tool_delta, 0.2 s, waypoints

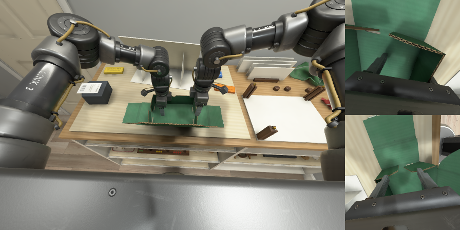R 118 476 354, -1 100 -3, -5 -3 -100, 76. L -50 553 406, 0 100 0, 6 0 100, 80. Base. Head 2 57. Camera 579, 0 84 54, 100 0 0

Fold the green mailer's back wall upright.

R501491520503500500501 L500500512497500500500 B500500500
